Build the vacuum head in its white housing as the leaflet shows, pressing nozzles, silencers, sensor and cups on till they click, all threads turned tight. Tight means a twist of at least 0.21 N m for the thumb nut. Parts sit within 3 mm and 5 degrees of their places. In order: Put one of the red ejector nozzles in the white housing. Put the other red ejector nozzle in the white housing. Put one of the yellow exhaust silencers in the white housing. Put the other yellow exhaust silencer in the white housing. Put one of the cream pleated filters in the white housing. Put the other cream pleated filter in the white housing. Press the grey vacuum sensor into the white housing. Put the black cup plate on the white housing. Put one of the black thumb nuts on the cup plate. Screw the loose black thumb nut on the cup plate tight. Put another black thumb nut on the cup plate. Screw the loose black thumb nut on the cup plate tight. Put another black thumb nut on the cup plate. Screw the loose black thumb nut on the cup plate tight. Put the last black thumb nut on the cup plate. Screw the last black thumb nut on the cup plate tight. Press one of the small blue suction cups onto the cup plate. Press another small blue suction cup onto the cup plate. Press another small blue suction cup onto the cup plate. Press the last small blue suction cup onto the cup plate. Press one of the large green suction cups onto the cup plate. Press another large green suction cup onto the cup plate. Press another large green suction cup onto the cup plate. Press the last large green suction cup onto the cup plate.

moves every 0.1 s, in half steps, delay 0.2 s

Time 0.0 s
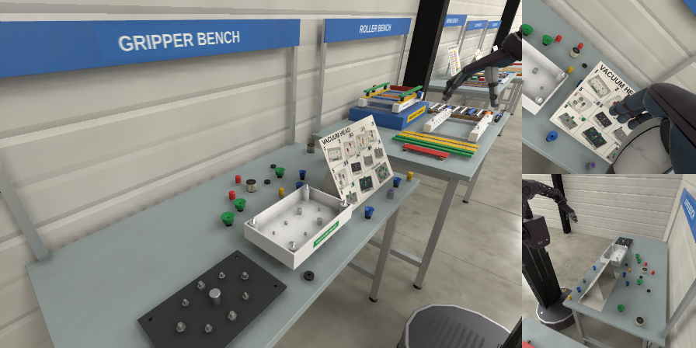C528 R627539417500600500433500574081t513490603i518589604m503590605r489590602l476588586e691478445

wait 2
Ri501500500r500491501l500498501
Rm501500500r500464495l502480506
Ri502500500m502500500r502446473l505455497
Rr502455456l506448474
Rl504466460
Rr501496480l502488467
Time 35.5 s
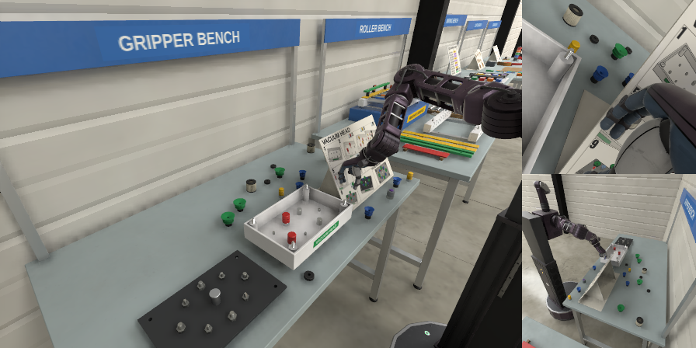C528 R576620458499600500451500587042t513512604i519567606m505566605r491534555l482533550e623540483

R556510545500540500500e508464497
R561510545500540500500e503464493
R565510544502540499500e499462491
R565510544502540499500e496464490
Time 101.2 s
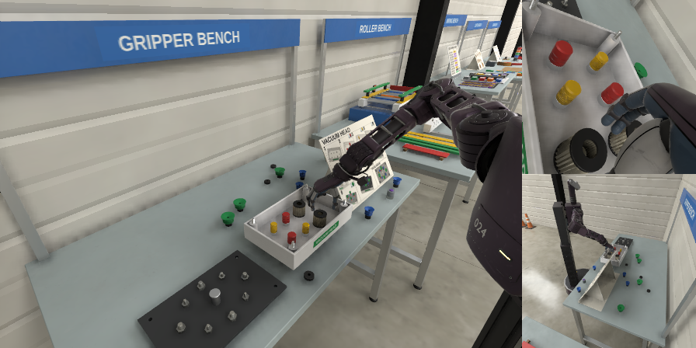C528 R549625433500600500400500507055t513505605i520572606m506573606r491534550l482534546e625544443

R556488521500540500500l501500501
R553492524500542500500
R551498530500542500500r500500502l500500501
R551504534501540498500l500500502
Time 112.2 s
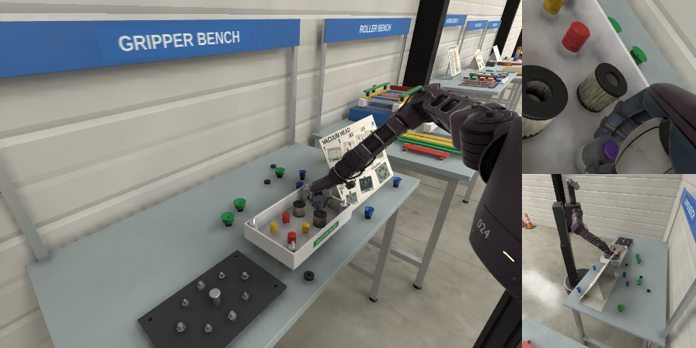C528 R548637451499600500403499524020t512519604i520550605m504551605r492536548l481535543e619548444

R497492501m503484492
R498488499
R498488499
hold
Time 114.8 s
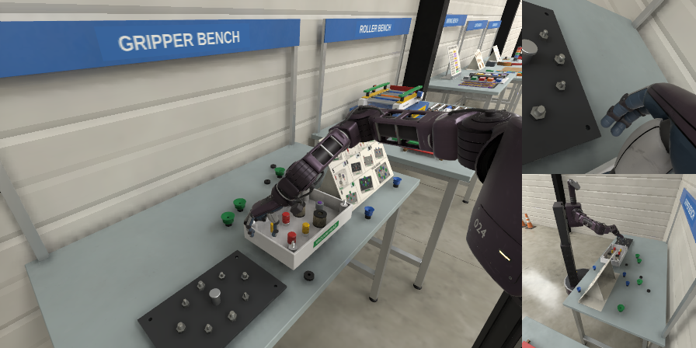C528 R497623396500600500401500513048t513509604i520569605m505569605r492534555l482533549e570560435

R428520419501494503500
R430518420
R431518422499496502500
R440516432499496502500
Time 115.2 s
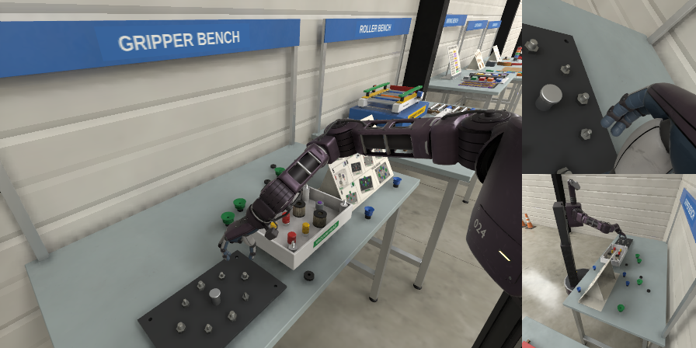C528 R482627379500600500400500509048t513509604i520569605m505569605r492534555l482533550e553565422

R453512448501496503500
R475506469
R494502489
R503500499500500500500
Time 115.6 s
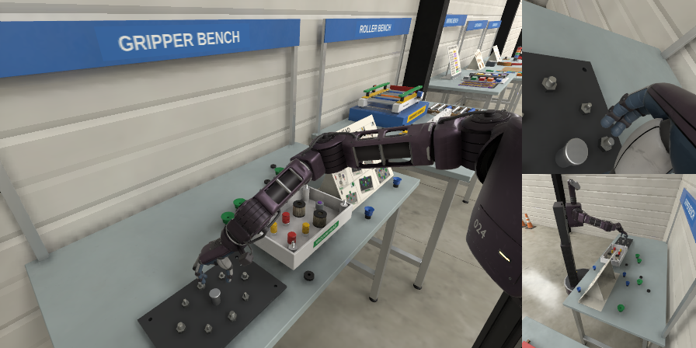C528 R469631365500600500400500506048t513509604i520569605m505569605r492534555l482533550e542568406

hold
hold
R501522498t500506500i500495500m500495500
R503546499
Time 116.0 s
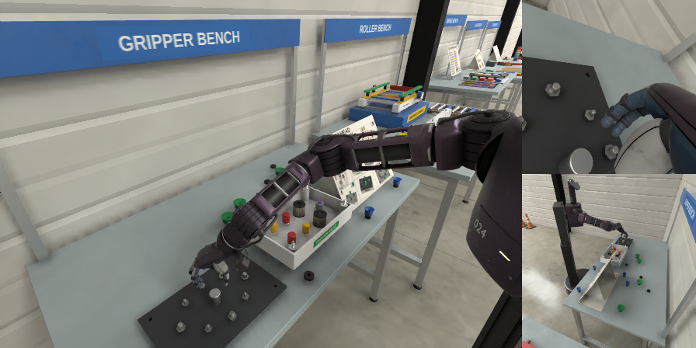C528 R468631364500600500400500506048t513509604i520569605m505569605r492534555l482533550e542569405

R503556499i500495500m500495500
R502546501t500504500i500495500m500495500
R503532499t500504500i500495500m500495500
R501518496i500495500m500495500
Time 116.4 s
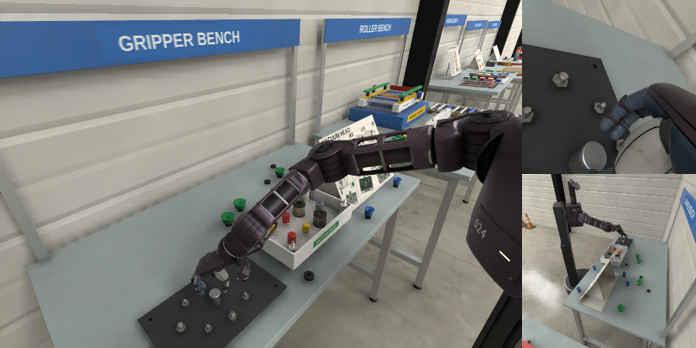C528 R468640364500600500400500506037t513514604i520564605m505564605r492534555l482533550e542574402

R501506498t500504500i500495500m500495500
Rt500504500i500495500m500495500
Rt500504500i500495500m500495500
Rt500504500i500495500m500495500
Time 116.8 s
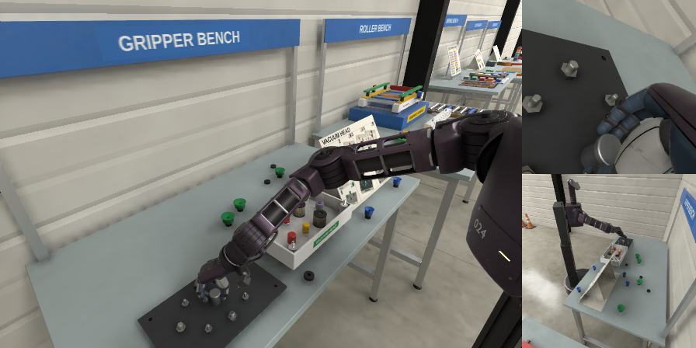C528 R468644364500600500400500506028t513518604i520559605m505558605r492534555l482533550e542575401

Rt500499500i500495500m500495500
Ri500495500m500495500
Ri500495500m500495500
Ri500495500m500501500
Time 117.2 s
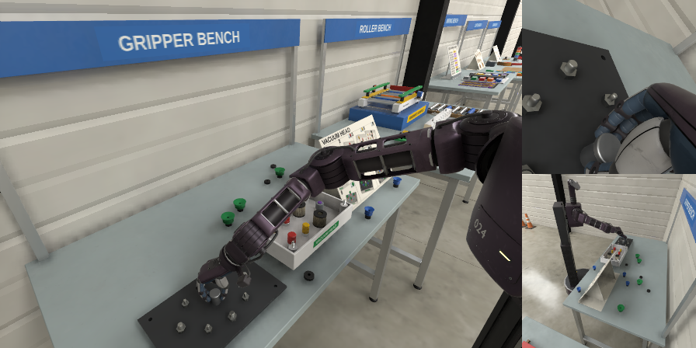C528 R468643364500600500400500506019t513520605i520552605m505552605r492534555l482533550e542575401

Rt500507499i499497499m500498499
Rt501516496i498494497m500494496r500500498l500500498
Rt501518495i498493496m500492496
Ri499492497r500500497l501500498
Rt501516496i499491497m499492497l501501498
Rr500500498
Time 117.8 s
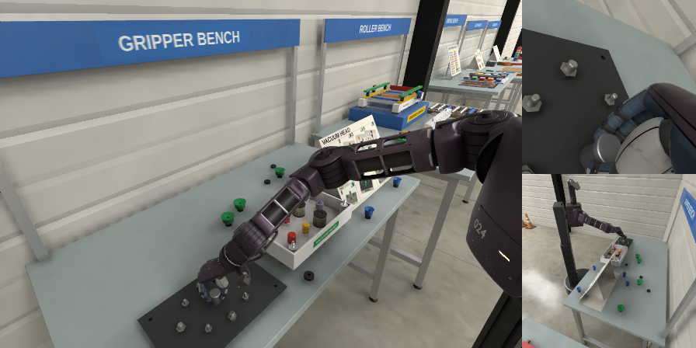C528 R468644364500600500400500506015t513522604i520550605m506550605r492534553l482533548e542575401

Rr500500498l500500498
hold
Rr500500498l500500498
R503496499
Rr500500498l500501498
hold
Rr500501498
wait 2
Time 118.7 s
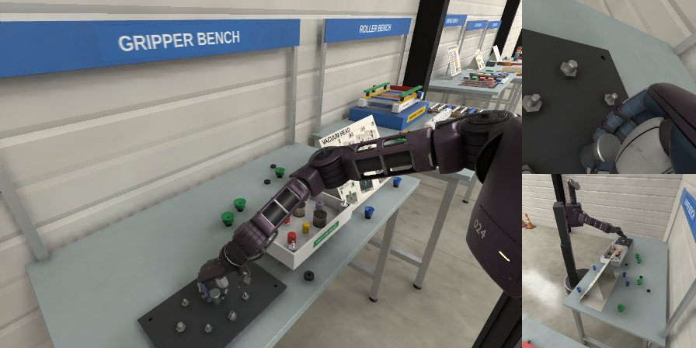C528 R468643364500600500400500506015t513522604i520549605m504550605r492534549l482534544e542575401

hold
Rr499501499l500501499
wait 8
Rl501498502
hold
hold
Rl501498502
hold
hold
hold
hold
hold
R503492499
R503488499
R503484499
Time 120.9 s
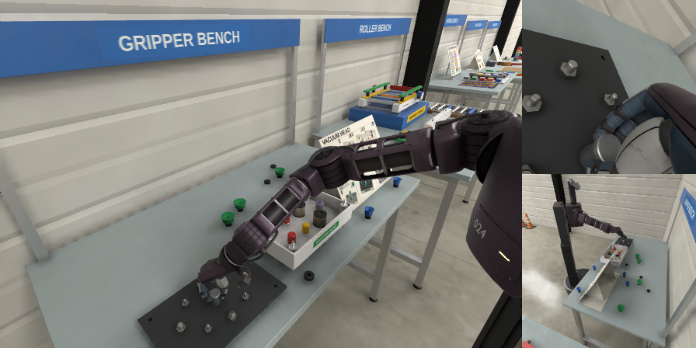C528 R468643364500600500400500506015t513522604i520549605m504550605r491536547l483532546e542575401

R501478496
R501470496
R501460496
R504438501
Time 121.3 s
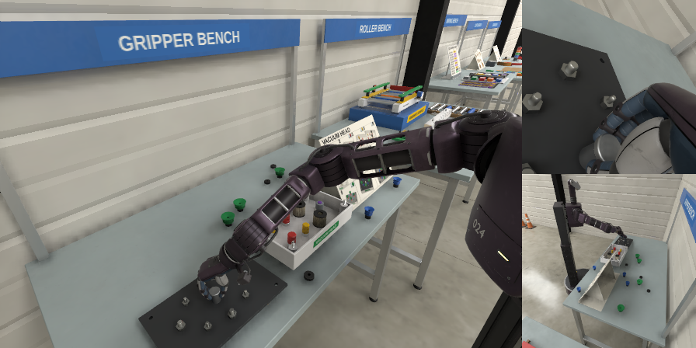C528 R468641365500600500400500506015t513522604i520549605m504550605r491536547l483532546e542574402

R507420509
R513406516
R520402525
R529406537
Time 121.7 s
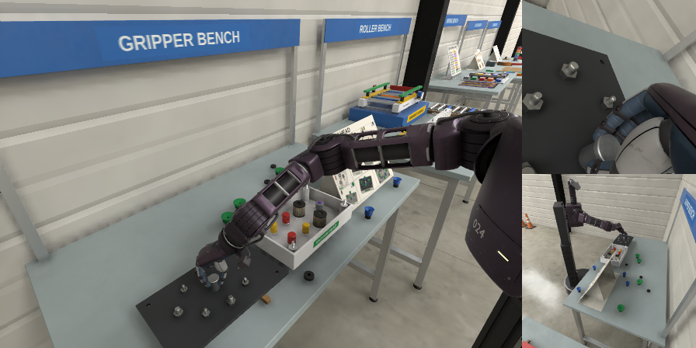C528 R469629366500600500400500506015t513523604i520550605m504550605r491536547l483532546e542568406

R539420549
R554438561
R567454571500498500500
R580468577
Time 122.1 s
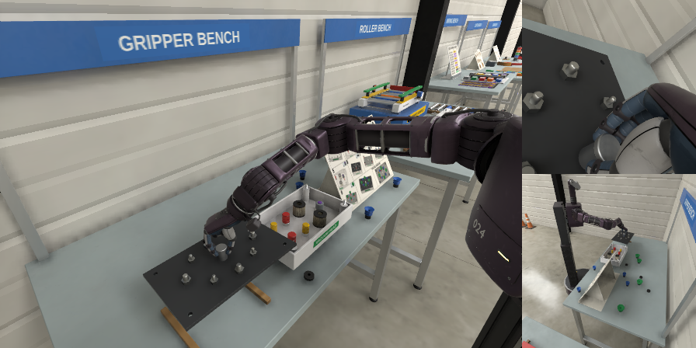C528 R475613375500600500400500506015t513523604i520550605m504550605r491536547l483532546e547559417

R583474581
R586480584
R585484581
R586486582
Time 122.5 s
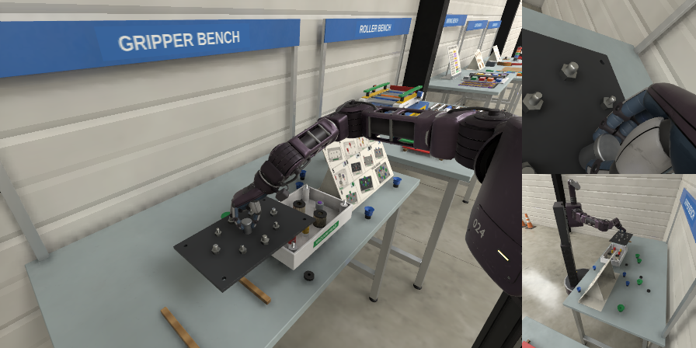C528 R491607391499600500400499505015t513523604i520550605m504550605r491536547l483532546e564555432

R586486582501502498500
R586488584
R584488583
R580492577
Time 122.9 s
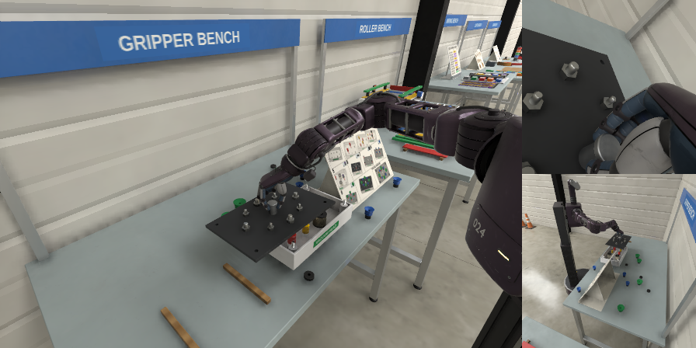C528 R508605408499600500400499506015t513523604i520550605m504550605r491536547l483532546e585552442

R575496573
R563504560
R549512546
R531522527
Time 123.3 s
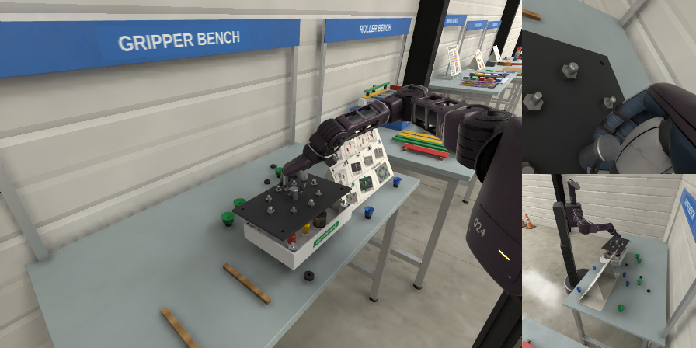C528 R524605425500600500400500506015t513523604i520549605m504550605r491536547l483532546e608548445

R517526513
R505518504
R501508498
R500502496
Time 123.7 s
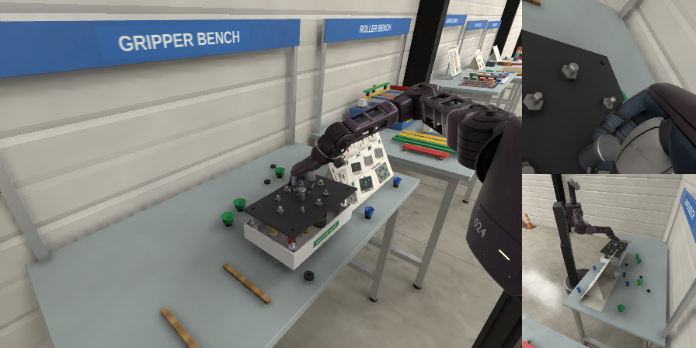C528 R530611431500600500400500506015t513523604i520550605m504550605r491536547l483532546e615547445

R501500496
R501498496
R501498496
hold
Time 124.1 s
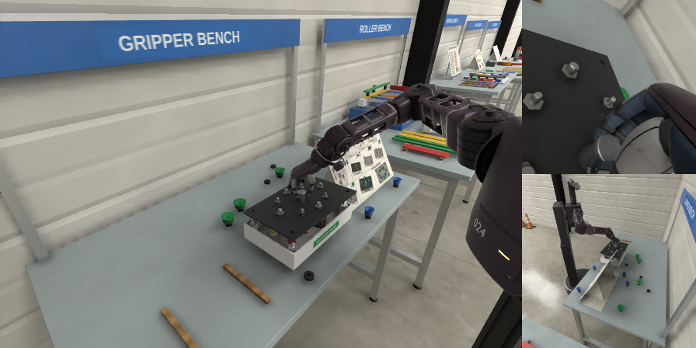C528 R530613431500600500400500506015t513523604i520550605m504550605r491536547l483532546e615547445

R501496496
R501496496
hold
R501496498
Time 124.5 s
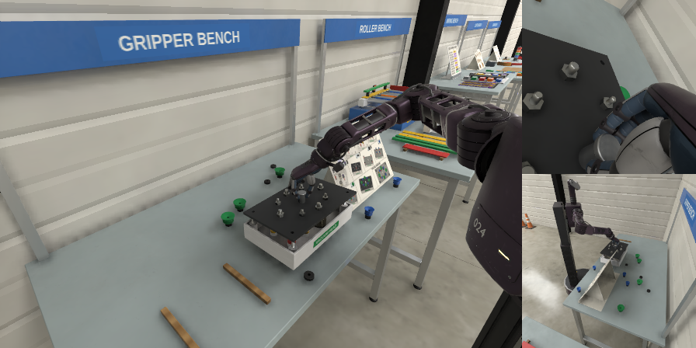C528 R530613431500600500400500506015t513523604i520550605m504550605r491536547l483532546e615547445

hold
R501494496
hold
hold
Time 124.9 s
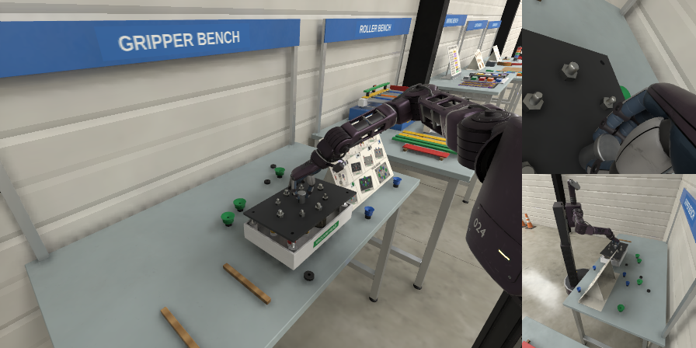C528 R529614431500600500400500506015t513523604i520550605m504550605r491536547l483532546e614547445

hold
hold
R500494496
hold
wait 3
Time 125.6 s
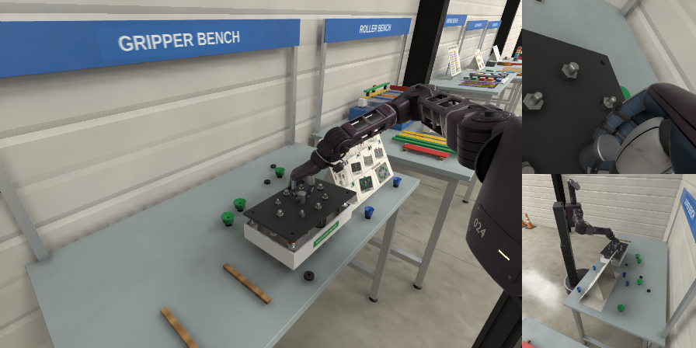C528 R529614431500600500400500506015t513523604i520550605m504550605r491536547l483532546e614547445

R501494496500498500500
R500494496500496500500
R500494496500496500500
R500492496500496500500
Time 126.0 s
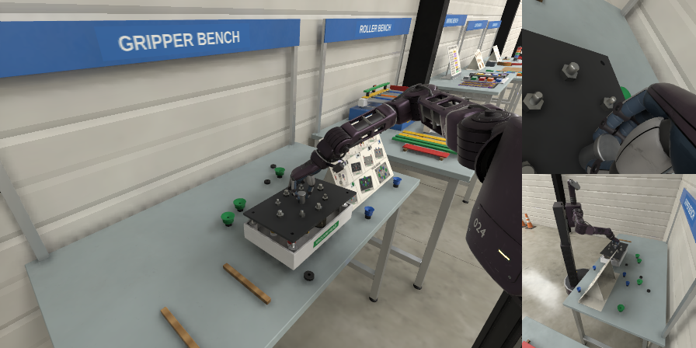C528 R529614431500600500400500505015t513523604i520550605m504550605r491536547l483532546e614547445

R500492496
hold
hold
hold
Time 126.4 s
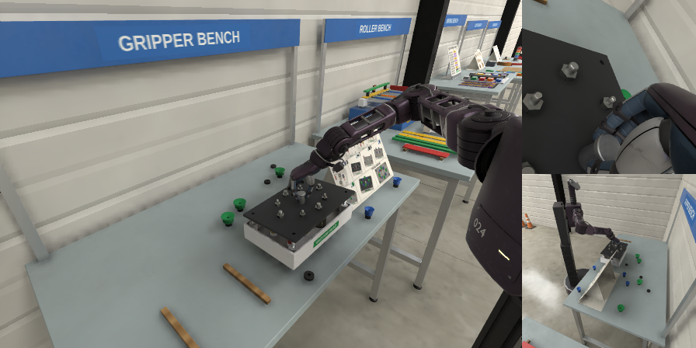C528 R529614430500600500400500503015t513523604i520550605m504550605r491536547l483532546e614547445

hold
hold
hold
hold
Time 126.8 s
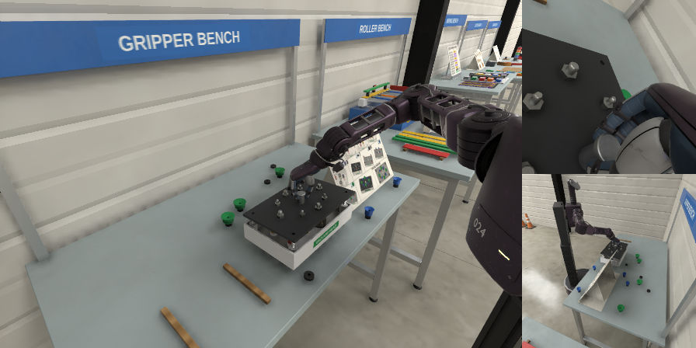C528 R529614430500600500400500503015t513523604i520550605m504550605r491536547l483532546e614547445

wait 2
R501498496
R501502496
R501504498
R501504498
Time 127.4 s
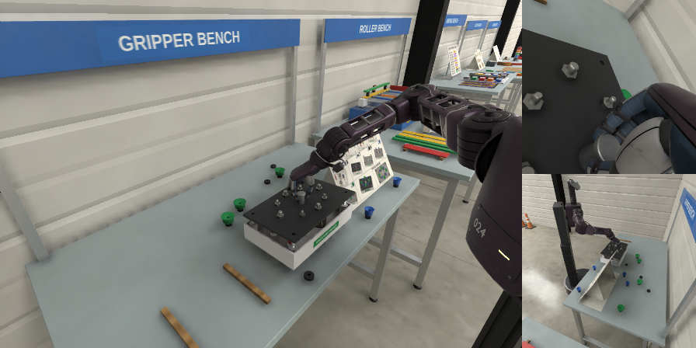C528 R529614430500600500400500503015t513523604i520550605m504550605r491536547l483532546e614547445

R501502496
R499500497500498500500
R499498497
R500500496
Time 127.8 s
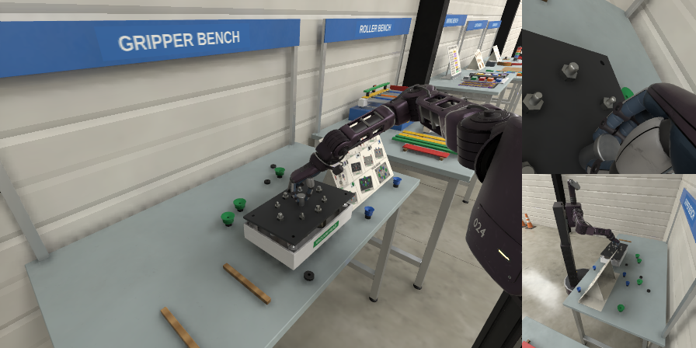C528 R529616431500600500400500503015t513523604i520550605m504550605r491536547l483532546e613548445

R503500493
R505498491
R507496494
R505496498
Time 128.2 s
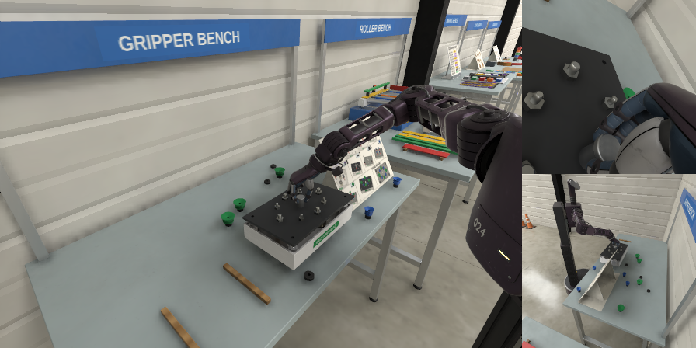C528 R529617430500600500400500502015t513523604i520550605m504550605r491536547l483532546e613548445

R499496502
R497496501
R496496499
R498496495
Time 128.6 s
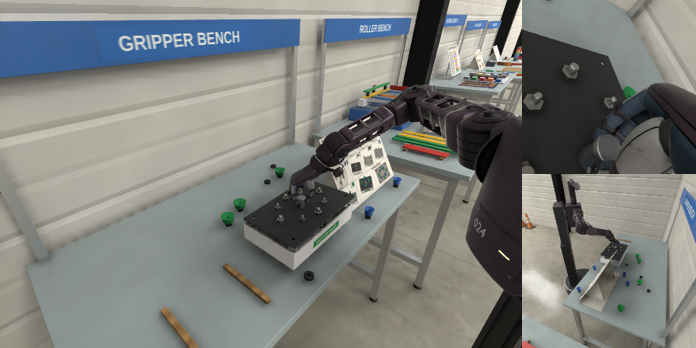C528 R529618431500600500400500502015t513523604i520550605m504550605r491536547l483532546e613548445

R501496492
R505494491
R507494494
R505496498
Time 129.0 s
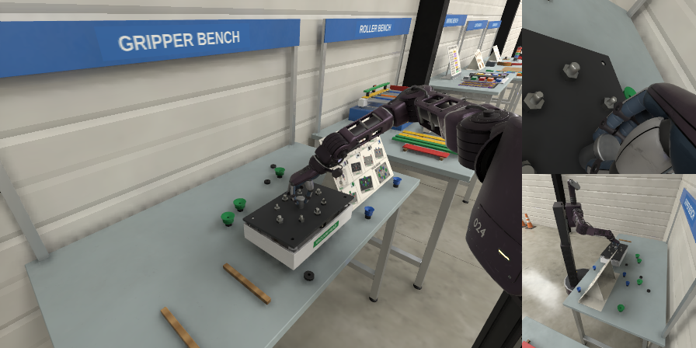C528 R529618430500600500400500502015t513523604i520550605m504550605r491536547l483532546e612548445

R502498501
R499498502
R496498499
R498500495
